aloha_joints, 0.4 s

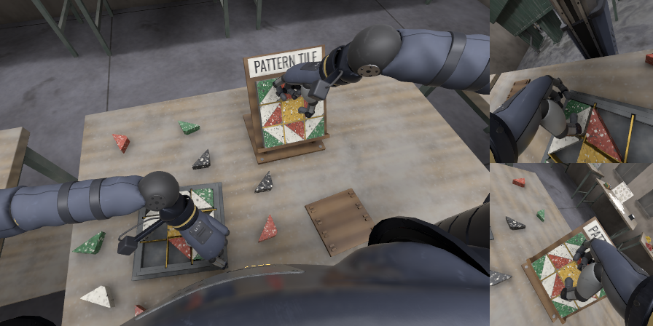R joints 88 72 -95 129 66 -53 34, 460 -220 192, 0 0 -100, 87 50 0, 24, tips 16 20 106, 17 74 107, 6 44 74, -10 40 66, -22 39 60. L joints 57 37 -98 126 84 -62 -58, 208 49 28, -2 2 -100, 78 63 0, 19, tips 17 -23 107, 18 -69 108, 6 -45 63, -10 -43 56, -22 -42 51. Torso joints 778. Base. Camera 113 -16 611, 47 -12 -88, -24 -97 0
[1.002, 0.643, -1.716, 2.193, 1.466, -1.078, -1.005, 0.20, 0.017, -0.023, 0.107, 0.018, -0.069, 0.108, 0.006, -0.045, 0.063, -0.010, -0.043, 0.056, -0.022, -0.042, 0.051, 1.536, 1.258, -1.650, 2.245, 1.144, -0.923, 0.596, 0.25, 0.016, 0.020, 0.106, 0.017, 0.074, 0.107, 0.006, 0.044, 0.074, -0.010, 0.040, 0.066, -0.022, 0.039, 0.060, 0.778, 0.000, 0.000, 0.000]

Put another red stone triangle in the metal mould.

[1.004, 0.644, -1.715, 2.197, 1.466, -1.080, -1.001, 0.24, 0.017, -0.021, 0.107, 0.017, -0.073, 0.108, 0.006, -0.043, 0.071, -0.010, -0.040, 0.063, -0.021, -0.040, 0.057, 1.536, 1.258, -1.650, 2.245, 1.144, -0.923, 0.597, 0.25, 0.016, 0.020, 0.106, 0.017, 0.074, 0.107, 0.006, 0.044, 0.074, -0.010, 0.040, 0.066, -0.021, 0.039, 0.060, 0.778, 0.000, 0.000, 0.000]
